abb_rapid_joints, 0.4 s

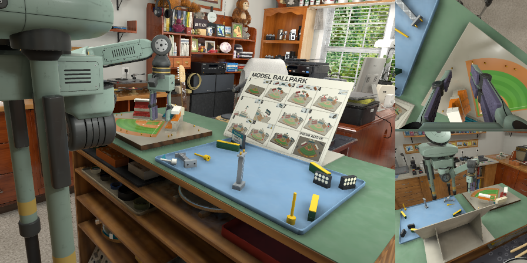R joints -88 105 65 121 64 103 110, 561 148 106, 1 0 -100, -52 86 0, 41. Torso joints 609. Base. Camera -66 -699 349, 67 69 -27, 73 -68 5
MoveAbsJ [-88.0,105.3,64.7,120.7,63.8,102.6,109.9], vmax, fine, tool0;
g_MoveTo 41.0;
Set_torso [608.7];
Set_base [0.0,0.0,0.0];

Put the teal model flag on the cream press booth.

MoveAbsJ [-83.6,106.4,61.7,130.7,58.9,99.4,121.8], vmax, fine, tool0;
